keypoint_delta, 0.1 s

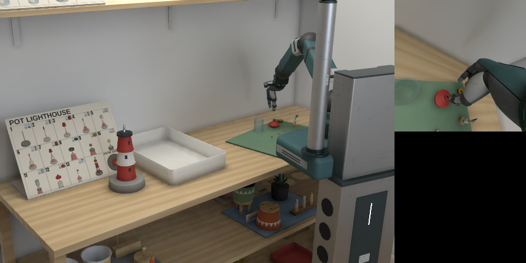R 375 719 2399, 4 100 1, -20 0 98, 25, tips 15 19 124, 15 74 126, 6 43 75. Base. Camera 833, 0 33 94, 100 0 0

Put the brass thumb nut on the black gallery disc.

R536512541490501503499501495t500501500i500500500m500500500 B500500500
